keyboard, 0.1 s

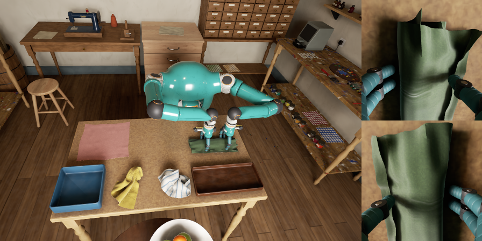R 214 979 840, 0 100 0, -12 0 99, 78, tips 0 -48 146, 12 47 147, -12 47 147. L 339 978 856, -1 100 0, 14 0 -99, 78, tips 0 48 146, 12 -47 147, -12 -47 147. Base. Camera 1000, 5 69 72, 100 -7 0

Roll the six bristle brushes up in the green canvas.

R> f1 x2 thumb 0 -1 0 index 0 -2 0 middle 0 -1 0 L> f2 s1 x2
